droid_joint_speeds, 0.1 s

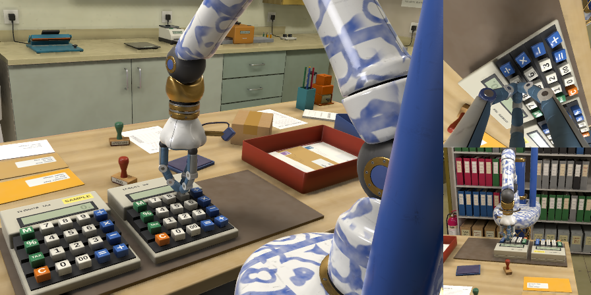R joints -10 31 2 108 -1 41 -112, 495 90 87, 0 1 -100, -56 83 1, 0, tips 0 -6 147, 6 4 147, -6 4 147. Torso joints 530. Base. Camera -241 437 487, 80 -48 -36, -49 -87 6

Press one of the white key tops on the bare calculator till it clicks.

[-0.15, 0.02, 0.02, -0.05, -0.01, 0.02, 0.18, 1.00, 0.000, 0.000, 0.000, 0.000, 0.000, 0.000, 0.000, 0.000, 0.000, 0.001, 0.000, 0.000, 0.00]
